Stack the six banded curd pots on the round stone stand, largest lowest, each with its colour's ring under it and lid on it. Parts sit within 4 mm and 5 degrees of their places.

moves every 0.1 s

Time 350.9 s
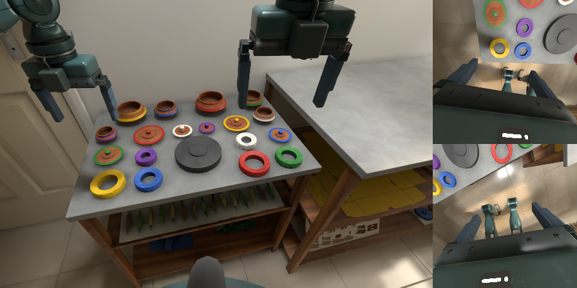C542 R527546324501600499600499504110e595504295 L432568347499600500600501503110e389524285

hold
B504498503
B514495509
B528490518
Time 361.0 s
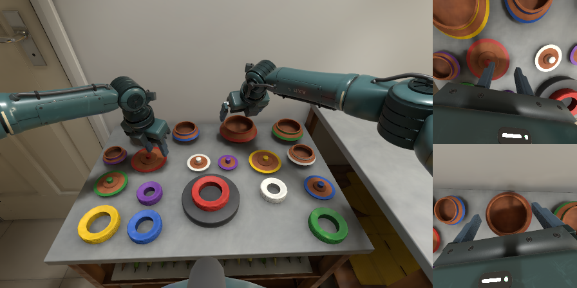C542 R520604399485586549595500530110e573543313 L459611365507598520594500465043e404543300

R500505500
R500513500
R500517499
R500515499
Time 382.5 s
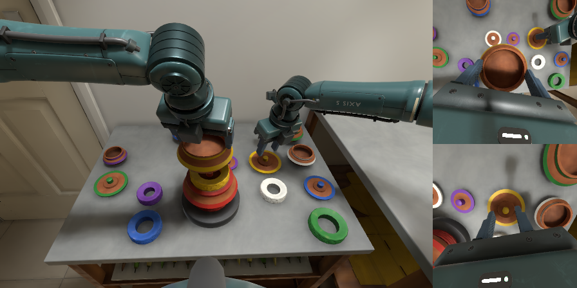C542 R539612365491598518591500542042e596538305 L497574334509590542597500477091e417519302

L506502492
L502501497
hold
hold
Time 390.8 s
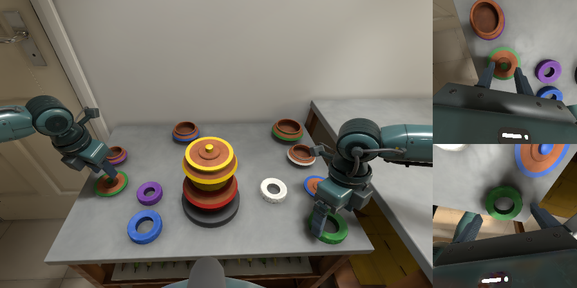C542 R568617311510598485584500554103e622537281 L428611345506598520594501465042e379540276

R500521500
R500516500
R500509500
hold
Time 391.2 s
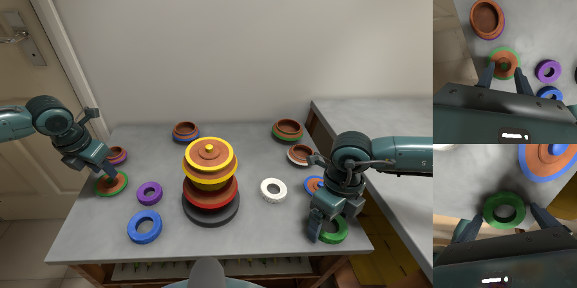C542 R568623311510598485584500554103e621539283 L428611345506598520594501465042e379540276

hold
R500500501500500500460
R500500501500500500460
R500500500500500500460
R500500499500500500460
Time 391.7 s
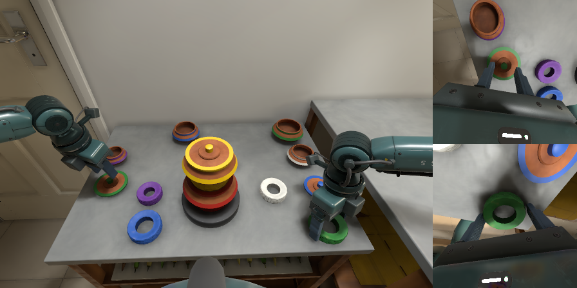C542 R568623311510598485584500554085e621539283 L428611345506598520594501465042e379540276

R500500500500500500460
R500500500500500500490
R500499500500500500490
R500493500500500500490
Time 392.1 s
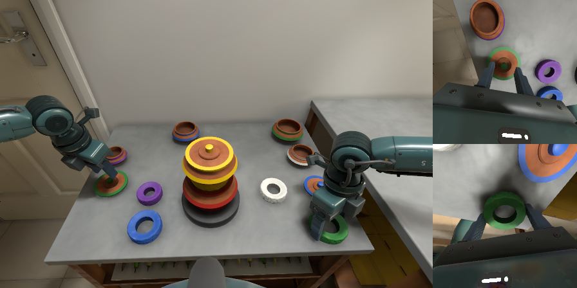C542 R568622311510598484584500554083e621539283 L428611345506598520594501465042e379540276

R498485501
R490476502e498487503
R481468505
R472463507
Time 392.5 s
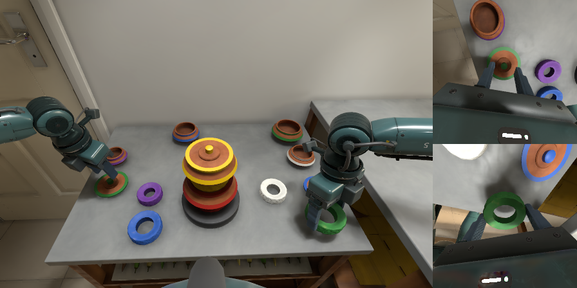C542 R562611313510598485584500554083e620535284 L427612345506598520594501465042e379541276

R467462508
R466462509
R465462509e475480520
R464461509e473478519
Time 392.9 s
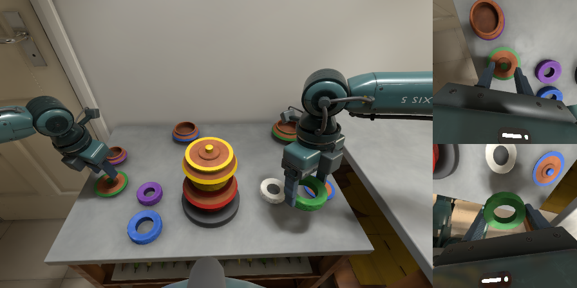C542 R546593317510598485584499554083e610527294 L428611345506598520594501465042e379540276

R464462509e470479518
R464464509
R463464510
R461466510
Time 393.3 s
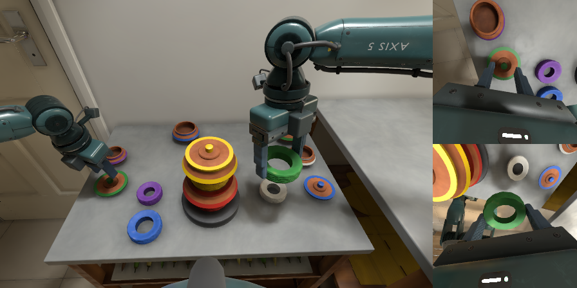C542 R530577321510598485584500554083e596518301 L428611345506598520594501465042e379540276

R459469510
R456475511e458485512
R454482512e455489511
R455492512e456496510
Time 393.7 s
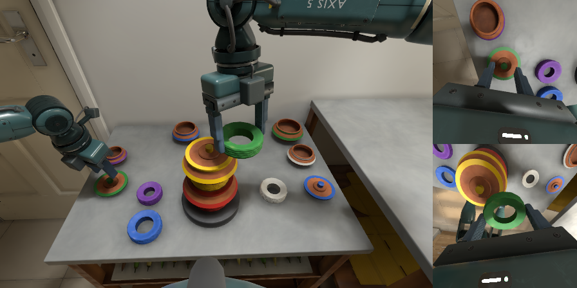C542 R510567326511598484584499554083e578512307 L428611345506598520594501465042e379540276

R459500511e460501508
R470504508
R481505505
R491504503
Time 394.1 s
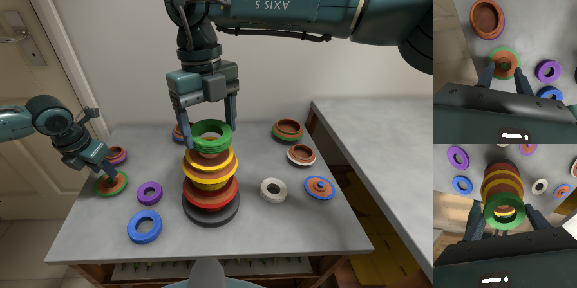C542 R498568329511598485584499554083e563513310 L428611345506598520594501465042e379540276

hold
R500500500
hold
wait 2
R500507500
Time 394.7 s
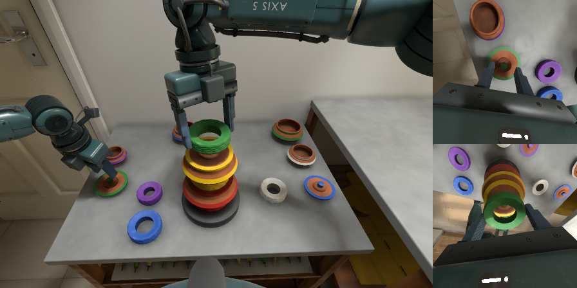C542 R498568329510598485584500554083e563514310 L428611345506598520594501465042e379540276

R500515501
R500517501
R500514500
R500510499
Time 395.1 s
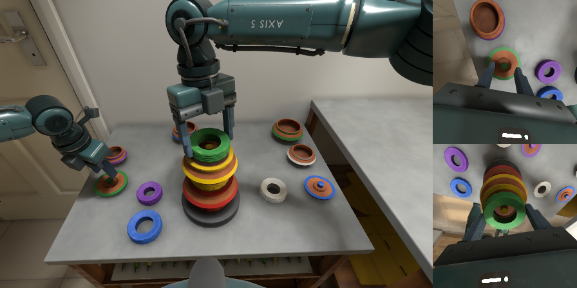C542 R498575329510598485584499554083e563517311 L428611345506598520594501465042e379540275

R500507500500500500517
R500504500
hold
hold
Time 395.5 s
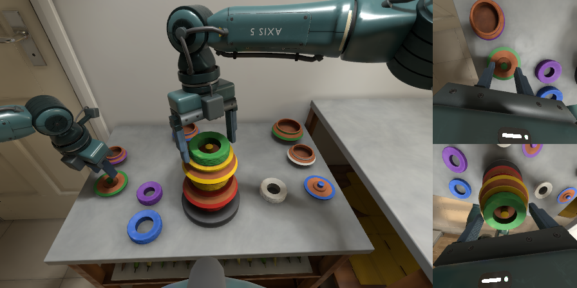C542 R498577329510598485584499554100e563518311 L428611345506598520594501465042e379540276

R500498500
R500487500
R502477502501501500504
R510475512503503501500
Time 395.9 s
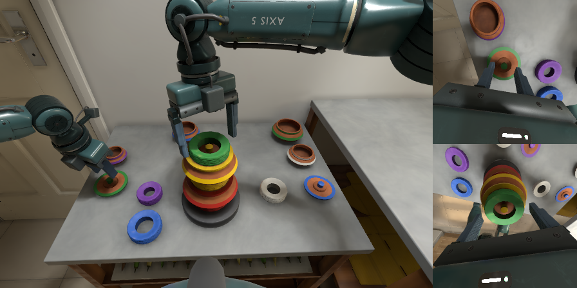C542 R498572330510598485585499553100e563515310 L428611345506598520594501465042e379540276

R521478523506506501500e516487494
R530487533508508502500e522491494
R534495538508509502500e525498495
R536505539508509502500e524504497
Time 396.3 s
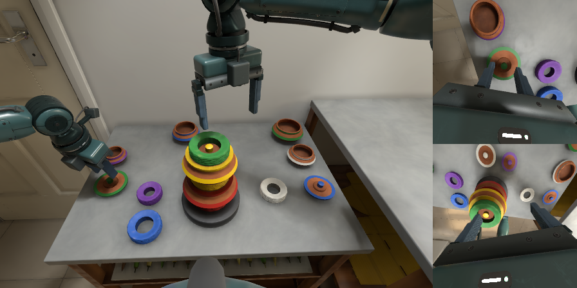C542 R510565343506600495590497543104e572512308 L428611345506598520594501465042e379540276

R536513539509509502500
R535521537509509502500
R533526535509509502500
R532531533509509502500
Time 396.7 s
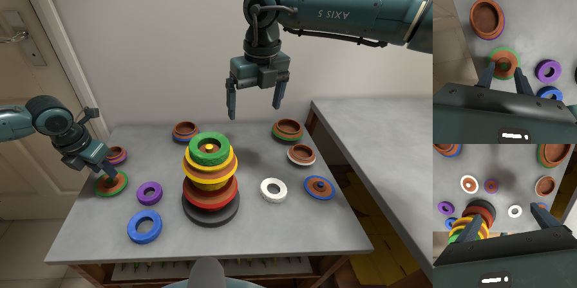C542 R526574359503600507595495530104e582517307 L428611345506598520594501465042e379540275

R531532532510509502500
R531531532510510502500
R531530533509509502500
R532529533509509502500
